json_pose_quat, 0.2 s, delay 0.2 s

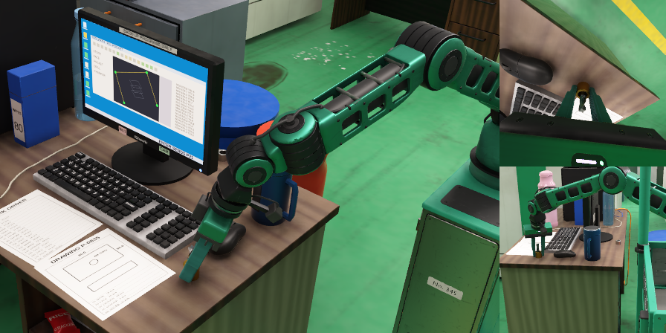R 587 729 24, 31 14 -94, -42 91 0, 31. Camera -53 1490 864, 49 -70 -52, -79 -61 8
{"arm": {"position": [0.587, 0.729, 0.024], "rotation": [0.170, -0.213, 0.961, 0.037], "gripper": 0.031}}

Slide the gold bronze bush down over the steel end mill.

{"arm": {"position": [0.587, 0.729, 0.019], "rotation": [0.170, -0.214, 0.961, 0.038], "gripper": 0.058}}
